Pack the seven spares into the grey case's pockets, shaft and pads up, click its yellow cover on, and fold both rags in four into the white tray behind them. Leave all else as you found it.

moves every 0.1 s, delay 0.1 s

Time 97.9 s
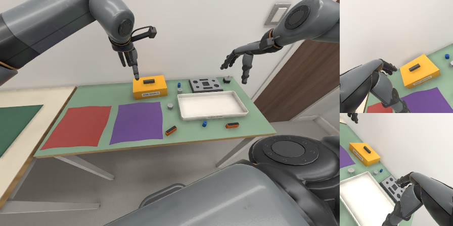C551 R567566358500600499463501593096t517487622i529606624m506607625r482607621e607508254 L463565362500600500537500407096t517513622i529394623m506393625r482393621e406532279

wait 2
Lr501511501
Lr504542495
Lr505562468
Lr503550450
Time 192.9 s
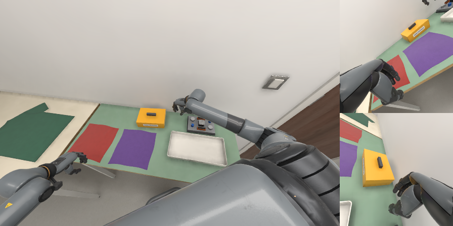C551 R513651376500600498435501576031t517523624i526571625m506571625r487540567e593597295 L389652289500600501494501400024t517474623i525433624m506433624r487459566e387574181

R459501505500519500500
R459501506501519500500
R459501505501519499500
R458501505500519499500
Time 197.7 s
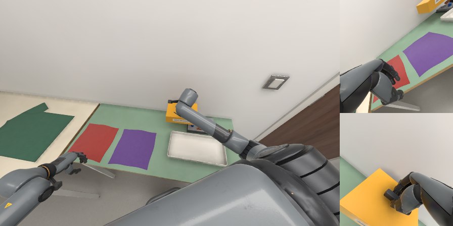C551 R520640375500600500509500600010t517534623i525561624m506560625r487542557e582609288 L389652289500600501494501400024t517474623i525433624m506433624r487459566e387573181

R552499493500502500500
R552501493
R551507493500502499500
R546514493
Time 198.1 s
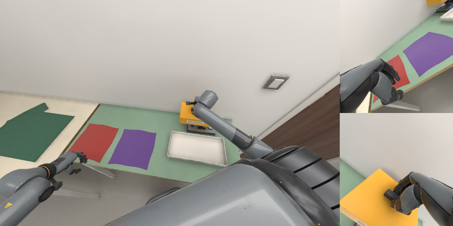C551 R546641372500600500512500599010t517534623i525561624m506560625r487542557e596605277 L389652289500600501494501400024t517474623i525433624m506433624r487459566e387573181

R535523495
R522527497500501500500e506498487
R511525499
R503519500
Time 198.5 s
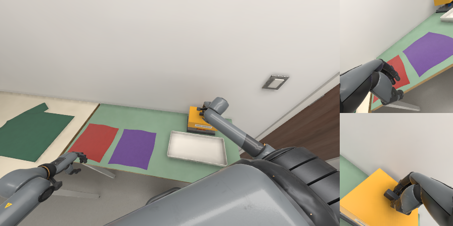C551 R559651370500600500514500599010t517534623i525561624m506560625r487542557e601603268 L389652289500600501494501400024t517474623i525433624m506433624r487459566e387573181

R500510500
hold
hold
hold
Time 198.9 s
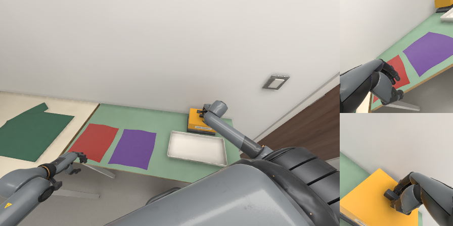C551 R559655370500600500514500599010t517534623i525561624m506560625r487542557e601604267 L389652289500600501494501400024t517474623i525433624m506433624r487459566e387573181

R500499499
R499500499
R498501498501499500500
R497503498501498500500
R497504498501498500500
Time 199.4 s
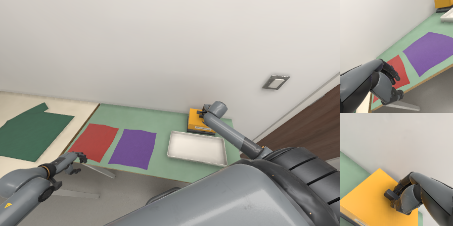C551 R559656369500600501513499599010t517534623i525561624m506560625r487542557e601604266 L389652289500600501494501400024t517474623i525433624m506433624r487459566e387573181

R498504498
R499504499
R500504500
R500505500
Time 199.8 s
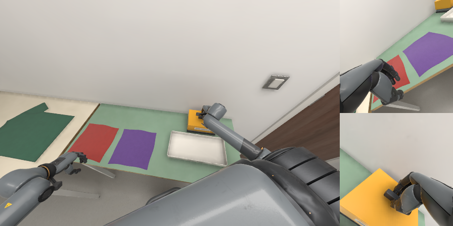C551 R558658369500600501512499599010t517534623i525561624m506560625r487542557e600604266 L389652289500600501494501400024t517474623i525433624m506433624r487459566e387573181

R500505499
R500505499
R500505500
R499505500
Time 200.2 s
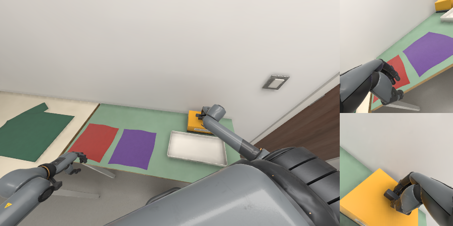C551 R558660369500600501512499599010t517534623i525561624m506560625r487542557e600605265 L389652289500600501494501400024t517474623i525433624m506433624r487459566e387573181

R499504500
R500504500
R500506499
R500508499
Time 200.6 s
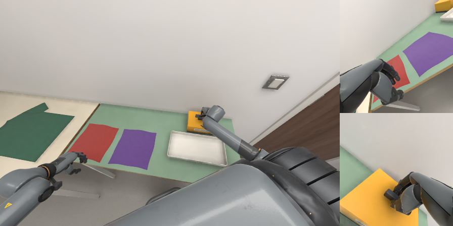C551 R558662369500600502512499599010t517534623i525561624m506560624r487542557e599606266 L389652289500600501494501400024t517474623i525433624m506433624r487459566e387573181

R500510499 L500500501
R500513499
R500515500
R501515499
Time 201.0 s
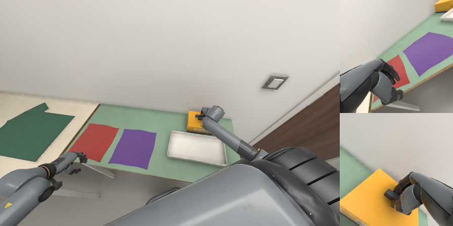C551 R558662370500600502512498599010t517534623i525561624m506561624r487542557e599606267 L389652290500600501494501400024t517474623i525433624m506433624r487459566e387574182

R500516499t504527489r500501499
hold
hold
R500510499
R500505499
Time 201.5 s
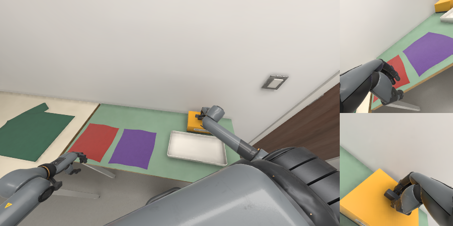C551 R558662371500600502512498599010t517535623i525561624m506561624r486543556e599606267 L389652290500600501494501400024t517474623i525433624m506433624r487459566e387574182

R500501500500499499500t504528488m500485493
R500498499
R500496499500500500500
R500496499 L500500500
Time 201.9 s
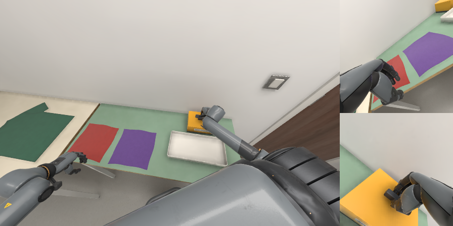C551 R558662369501600501511499599010t517535623i525561624m506561625r486543556e599606265 L389651289500600501494501400024t517474623i525433624m506433624r487459566e387573181

R500496500
hold
hold
R500498499
hold
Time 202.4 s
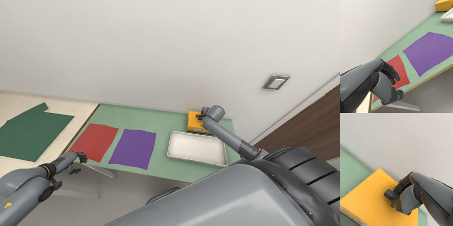C551 R558662369500600501511499599010t517535623i525561624m506561625r486543556e599606265 L389652289500600501494501400024t517474623i525433624m506433624r487459566e387573180

R500498499
hold
Rt502517494i499492497m500491496 L500498503m500499500
R500497499t500503499i500499499m500498499 L500494513
R500496499t500499500i500501500m500501500 L499492525500501500500
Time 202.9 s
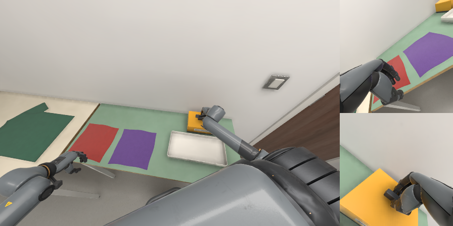C551 R558662369500600501511499599011t517534623i525562624m506561625r486543556e599606265 L389651291500600501494501400025t517474623i525433624m506433624r487459566e387574181

Rt500499500i500501500m500501500 L499494538500502500500
R499494499 L498497547500502500500
R496486498t500499500i500501500 L498500552500502500500
R487480496500499500500t500494500i500505500m500505499r500499502 L499505551500502500500
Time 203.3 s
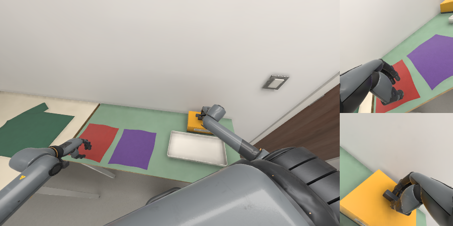C551 R558659369500600502511498599015t517533623i525564625m506564625r486543556e599605265 L388649309500600500491501400025t517474623i525433624m506432624r487459566e384581194

R472480491500498500500r500499505 L499513549501502500500
R459484488500497500500t500495500i500502500m500504500r500499505 L499523540501502500500
R453490486499497500500m500501500r500499505 L499530527
R450495485499497500500r500499505e484511511 L499532515
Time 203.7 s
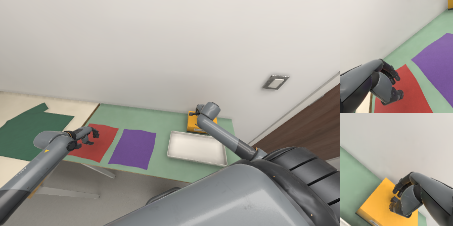C551 R544651365500600502508498600025t517527623i525568625m506568625r487542561e597607266 L388656328501600500488500401025t517474623i525433624m506432624r487459566e385590214

R450499485499496500500m500499500r500499504e483511512 L499526505501500500500
R450500484500496500500r500499503e479512511 L500518500
R450500484500496500500e477512510 L500508499
R450500484499496501500e475512511
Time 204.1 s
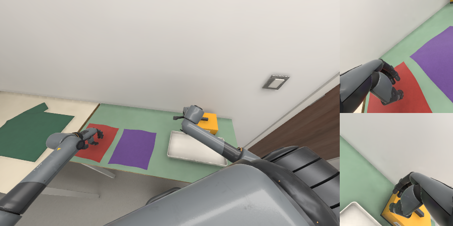C551 R523650358501600501503499600025t517526623i525567624m506567625r487540566e589612271 L388666331501600501488501401025t517474623i525433624m506432624r487459566e389595220

R450500485499497501500e473511511 L500500500
R451500485499497500500
R451500485500496500500
R450500485500496500500
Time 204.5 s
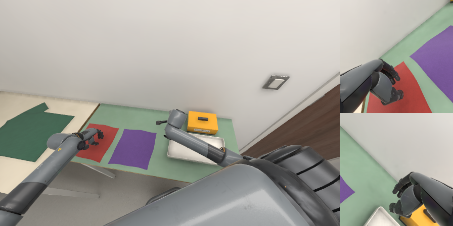C551 R501650351500600500497500600025t517526623i525567624m506567625r487540566e578617276 L388666331501600501488501401025t517474623i525433624m506432624r487459566e389596220

R451500485499496500500
R450500485499496501500e467505511
R450500485500497501500e467503511
R450499484500497500500 L500500500
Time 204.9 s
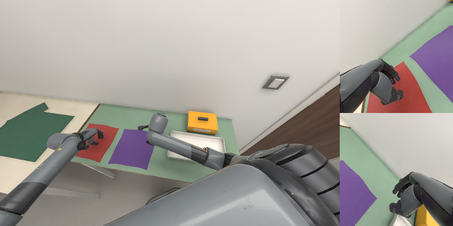C551 R479650345500600500492500600025t517526623i525567624m506567625r487540566e563620280 L388666331501600501488501401025t517474623i525433624m506432624r487459566e389596220

R451499484500496500500
R450500485499496501500e468494517
R450501485499496501500e473486530 L500500500
R451505486500496501500e473482533
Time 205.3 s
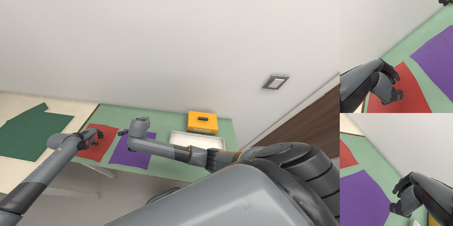C551 R458650338500600499487501599025t517526623i525567624m506567625r487540566e548619285 L388666331501600501488501401025t517474623i525433624m506432624r487459566e389596220

R455513487500497501500e470486520
R462521488499497500500e471492505
R473528490
R486529494500499501500
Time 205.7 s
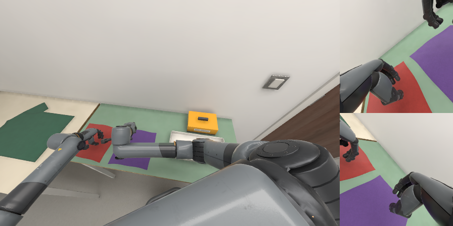C551 R439657332501600499482501598025t517526623i525567624m506567625r487540566e535613294 L388666331501600501488501401025t517474623i525433624m506432624r487459566e389596220

R495525497
R500517500
R501508500
hold
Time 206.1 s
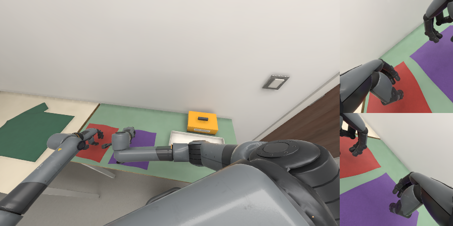C551 R437666331500600499482501598025t517526623i525567624m506567625r487540566e531613292 L388666331501600501488501401025t517474623i525433624m506432624r487459566e389596220

hold
hold
R500500500
B498500497
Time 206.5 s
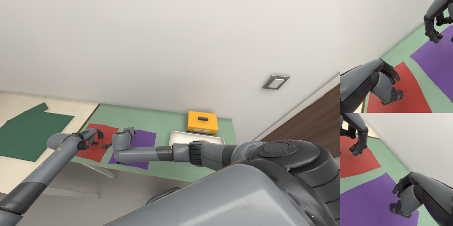C551 R437667331500600499482501598025t517526623i525567624m506567625r487540566e531614292 L388666331501600501488501401025t517474623i525433624m506432624r487459566e389596220

B488500485
B474501466
R503498498 L503497498 B463502450
B460502445
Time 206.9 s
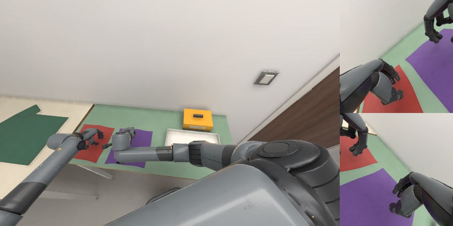C551 R437667330501600499482501598025t517526623i525567624m506567625r487540566e530613293 L389667330501600501488501401025t517474623i525433624m506432624r487459566e390596218

B464502453
B476501470
L496504502 B491500490
R495503503 L495505502
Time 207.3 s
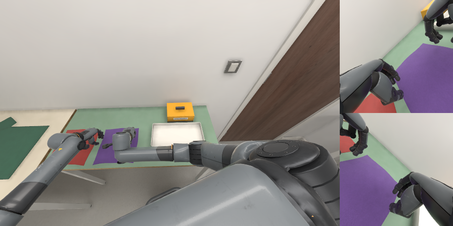C551 R436666332499600500481500598025t517526623i525567624m506567625r487540566e529614294 L388665332500600502488502401025t517474623i525433624m506432624r487459566e387596222

hold
hold
hold
hold
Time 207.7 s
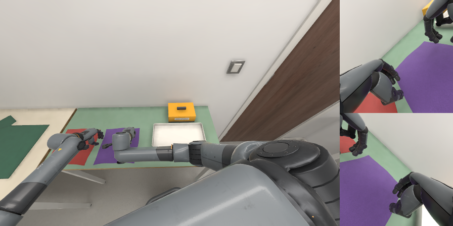C551 R437667331500600499482501598025t517526623i525567624m506567625r487540566e531614291 L388666330501600501488501401025t517474623i525433624m506432624r487459566e389596220

hold
hold
R501508502 L501508502
R504515501 L504514502
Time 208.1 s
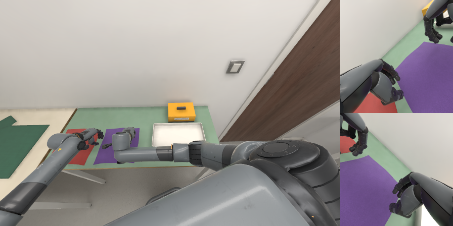C551 R437667331500600499482501598025t517526623i525567624m506567625r487540566e531614291 L388667331501600501488501401025t517474623i525433624m506432624r487459566e390596220

R503516500499500500500 L504515502
R502513500 L501513501500500500500
R500507500 L499508500
R500503500
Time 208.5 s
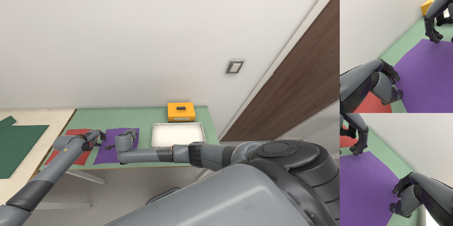C551 R438673331500600498482502598025t517526623i525567624m506567625r487540566e531614291 L389673331501600501488501401025t517474623i525433624m506432624r487459566e391598222

hold
hold
R500500500500499500500
hold
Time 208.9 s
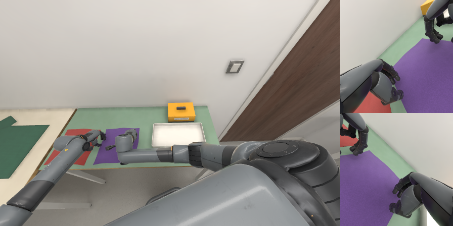C551 R438674331500600498481502598025t517526623i525567624m506567625r487540566e531614291 L389673331501600501488501401025t517474623i525433624m506432624r487459566e391598222

R500504500 L500504499
R500510501501499500500 L501510497500499500500
R501514501 L501514496
R501513500 L500513498
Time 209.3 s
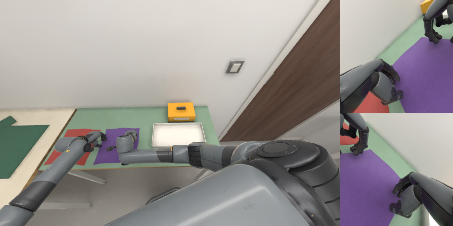C551 R438676331500600499480501598025t517526623i525567624m506567625r487540566e531614290 L389675331501600501488501401025t517474623i525433624m506432624r487459566e392599222

R501511500 L500510500
R500509500 L501508500
R500506500 L500506500
R501506499 L499505500
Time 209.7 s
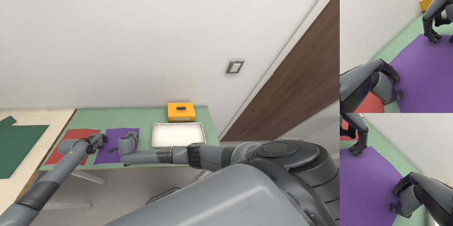C551 R438681332500600500480501598025t517526623i525567624m506567624r487540566e530614290 L389680330501600501489501401025t517474623i525433624m506432624r487459566e394601223

Rm500501500 L499504500500499500500i500499500
R500506500 Lt500496500i500501500m500501500r500500499
Rt500499501 Lt500493499i500502500m500503500r500500497
hold
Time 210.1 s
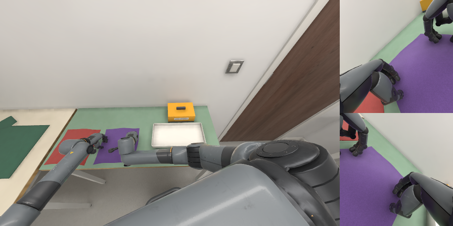C551 R437681332500600500480500598024t516527623i525567624m506567624r487540566e529614290 L389680331501600501489501401023t517472623i525433624m506433624r487459566e394601224

Rm500501501 L500504500i500502500r500500497
Rt501502500i500497500m500497500 Lt501494499i500504499m500503499r500500497
R501505500t501505500i500496500m500496500 L500505499t502486496i499508498m500507497r500500497
Ri500496500m500495500 L499506499t503477491i499513496m500512495r500500497
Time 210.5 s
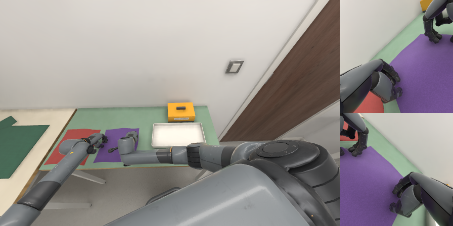C551 R437681332500600499480501598023t516527623i525567624m506567624r487540566e529614290 L389680331501600502489502401014t517467622i525436624m506436624r487459562e394601224

Ri500496500m500496500 L499505499t502480491i499511497m500510496r500500497
Rt501504500i500496500m500496500 Lt501485494i499509498m500508498
Rt500504500i500496500m500496500 Li499509497r500499498
R501503501t501500500i500501500m500501500 L499503499t501487494i499509497
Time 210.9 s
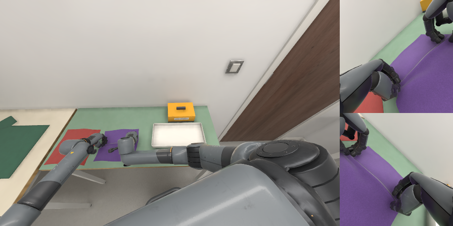C551 R437681332500600499480501598013t516531624i525561625m506561624r487540566e529614290 L389681331501600502489502401000t519456620i525442623m506444622r487459558e394602224

R501500502t500497500i500504500m500504500 L499499499t500496498i500503499m500500499r500500502
R501496502t500494500i501507500m500508500 L499496499t499511502i501494501m500492502r500501505
R501495500t500493500i501507500m500507500 L500495500t498519504i501489502m500488503r500501505
R501496499500500500500 Lt498519504i501489502m500489503r500500506
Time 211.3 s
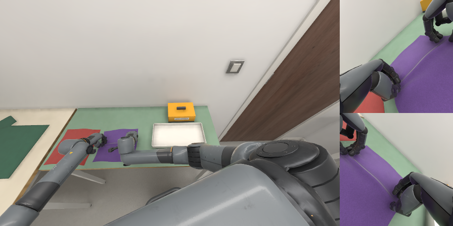C551 R438680332500600499480501598019t517529624i525565625m506564624r487540566e530614289 L389680330501600501490501401000t518457620i525442623m506442622r487459560e394601222

R501499500 Lt499511502m500494501r500500505
R500502501 L500501500
R500506501 L500506501
R500509500t500505500i500497500m500497500 L500509501t500493500i500504500m500504500
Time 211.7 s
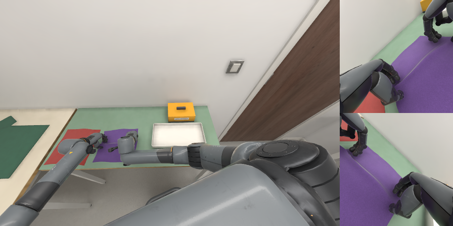C551 R438679332500600499480501598028t517525624i526569625m506569624r487540566e530614290 L389679330501600501490501401028t517475624i526431625m506431625r487459567e394601223

R500507499t500506500i500496500m500496500 L500507500t500494500i500505500m500505500
Ri500496500m500496500 Li500505500
Rt501505500i500495500m500496500 Lt501495500i500505500m500505500
R500505502t501505500i500495500m500496500 Lt501495500i500505500m500505500
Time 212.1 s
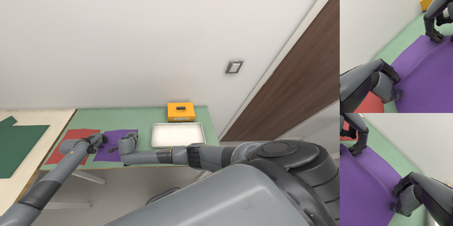C551 R437681332500600499480501598021t516528624i525566625m506565624r487540566e529614290 L389680331500600502490502401019t516471624i525435625m506435624r487459567e393602225

Rt501505500i500495500m500496500 L500507500i500505500m500505500
Rt501505500i500495500m500495500 Lt501494500i499505500m500505500
Rt500506500i500495500m500495500 Lt501494500i499505500m500505500
Rt500506500i499494500m500495500 Lt501493500i499506500m500505500
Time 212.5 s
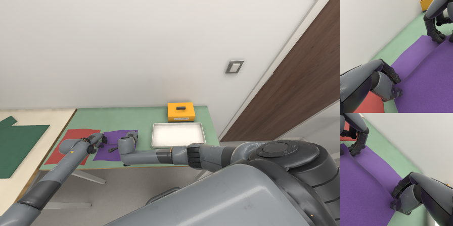C551 R437680332500600499480501598011t517532624i525559625m506559624r487540566e529614290 L389680331500600501490501401009t516468624i524442625m506442624r487459567e394601224

Rt500506500i499494500m500495500 L500507500t501492499i499506500m500505500
Ri499494500m500495500 Lt501491499i499507499m500505500
Rt501501499i499493499m500494499 Lt501491499i499507499m500505500
Rt501505499m500498499 Lt501497499m500506500
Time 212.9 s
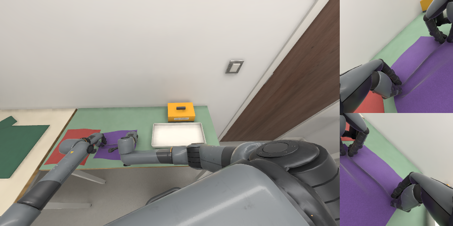C551 R437680332500600499480501598002t517536624i524553625m506555625r487540566e529614290 L389680331501600501489501401000t516464625i524448625m506447625r487459567e394601224

Rt501517495i499492497m500493497r500500499 L499507498t501487496i499506498m500505497r500500499
Rt503527489i499488494m500489494r500500497 Lt503475491i499511495m500511494r500500497
Rt504533485i499484492m500486492 Lt505464485i499516493m500514491
Rr500500497 Lt505464484i499518492m500515491r500500497
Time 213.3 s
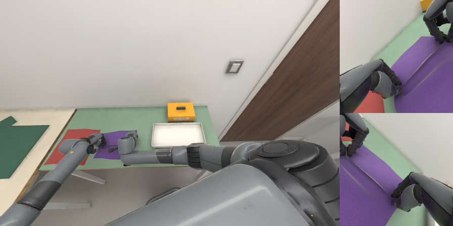C551 R437680332500600499480501598000t517539624i524553625m506553624r487540564e529614290 L389680331501600502489502401000t516464625i524449625m506449625r487459565e394601224

Rr500500497 Lr500500497
Rr500500497 L499507499r500500497
Rr500500497 Lr500500497
Rr500500497 Lr500500497
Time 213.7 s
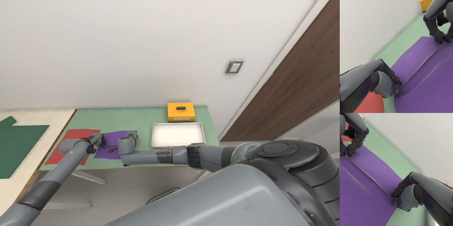C551 R437680332500600500480500598000t517540624i524553625m506553624r487540561e529614290 L389680331501600502489502401000t516463625i524449625m506449625r487459561e393601224

R500502501 L499504499
R500491500r500501498e504499505 L499493499r500499497
R500477501 L499478499
R500461500r500501499 L500461500
